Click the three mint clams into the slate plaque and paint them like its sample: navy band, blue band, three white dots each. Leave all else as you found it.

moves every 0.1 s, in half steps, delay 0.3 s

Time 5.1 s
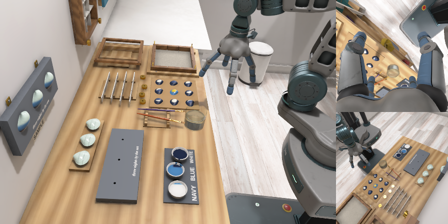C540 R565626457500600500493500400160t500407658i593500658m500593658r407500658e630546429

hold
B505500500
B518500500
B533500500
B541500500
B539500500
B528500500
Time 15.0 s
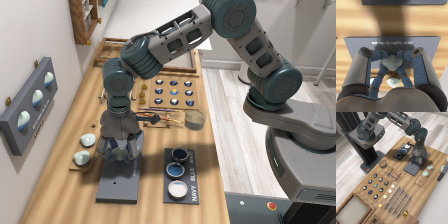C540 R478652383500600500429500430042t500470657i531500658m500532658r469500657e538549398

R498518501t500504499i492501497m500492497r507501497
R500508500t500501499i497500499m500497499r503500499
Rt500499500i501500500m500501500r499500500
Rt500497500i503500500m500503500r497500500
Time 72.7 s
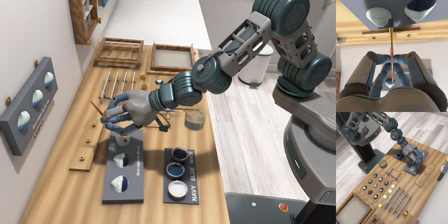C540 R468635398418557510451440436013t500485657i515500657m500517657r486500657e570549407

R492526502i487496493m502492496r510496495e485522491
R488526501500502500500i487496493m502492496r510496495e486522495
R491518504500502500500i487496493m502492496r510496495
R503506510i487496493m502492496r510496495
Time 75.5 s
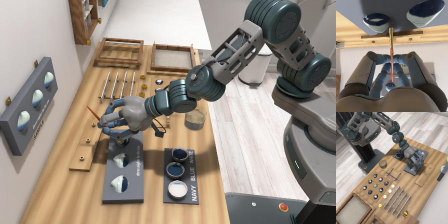C540 R466640399418556511451440437013t500485657i515500657m500517657r485500657e567553405

R502502532i487496493m502492496r510496495
R500506531i487496493m502492496r510496495
R503500526i487496494m502492496r510496495
R510478516i487496494m502492496r510496495
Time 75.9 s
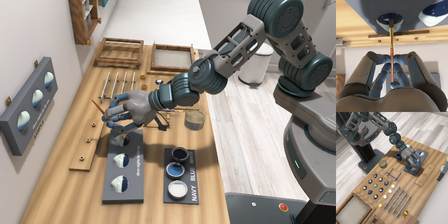C540 R468639405418556511451440437013t500485657i515500657m500517657r485500657e568551409

R525458508499496502500i487496493m502492496r510496495
R551456514493484506500i487496493m502492496r510496495
R574466524492474508500i487496493m502492496r510496495e578466569
R587474533490470511500i487496493m502492496r510496495e587470579
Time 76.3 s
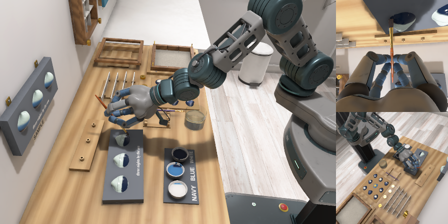C540 R469638411418556511450440437013t500485657i515500658m500517657r485500657e570550413

R589478531488468511500i487496493m502492496r510496495
R589480531488466511500i487496493m502492496r510496495
R590476535488466511500i487496493m502492496r510496495
R590476535487468512500i487496493m502492496r510496495
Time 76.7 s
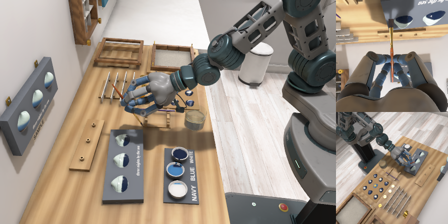C540 R480631414415552498462435434013t500485657i515500657m500517657r485500657e585542425

R589478533487468512500i487496493m502492496r510496495
R590482535488468511500i487496493m502492496r510496495
R590486537490470511500i487496493m502492496r510496495
R588490537490474511500i487496493m502492496r510496495
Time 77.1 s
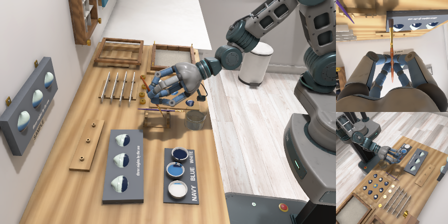C540 R500626420414544475483428433013t500485657i515500657m500517657r485500657e600541442

R583496534492478508500i487496493m502492496r510496495
R567500528493482506500i487496493m502492496r510496495
R546500519495488505500i487496493m502492496r510496495
R523500509i487496493m502492496r510496495
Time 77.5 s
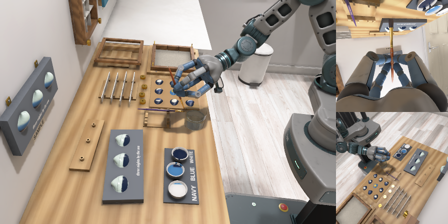C540 R522622428419534453504422438013t500485657i515500657m500517657r485500657e611545457

Ri487496493m502492496r510496495
R500502500i487496493m502492496r510496495
Ri487496493m502492496r510496495
R498506501500498500500i487496493m502492496r510496495
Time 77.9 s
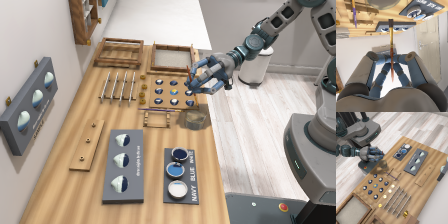C540 R532622432422530445512420441013t500485657i515500657m500517657r485500657e616549463

R496520499i487496493m502492496r510496495
R492536500i487496493m502492496r510496495
R487550499i487496493m502492496r510496495e473542515
R487554497i487496493m502492496r510496495
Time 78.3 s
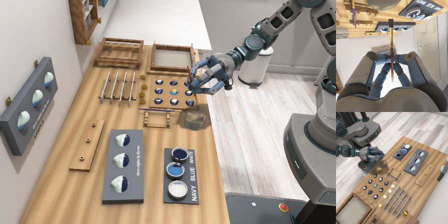C540 R532622432422530444512420441013t500485657i515500657m500517657r485500657e616550464

R489546499i487496493m502492496r510496495
R493532506i487496493m502492496r510496495
R508516525i487496493m502492496r510496495
R523504533i487496493m502492496r510496495
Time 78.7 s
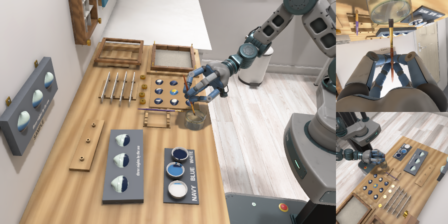C540 R530632432423529444512420441013t500485657i515500657m500517657r485500657e610557467

R534500510i487496493m502492496r510496495
R531500475499500498500i487496493m502492496r510496495
R510500452i487496493m502492496r510496495
R488500454i487496493m502492496r510496495
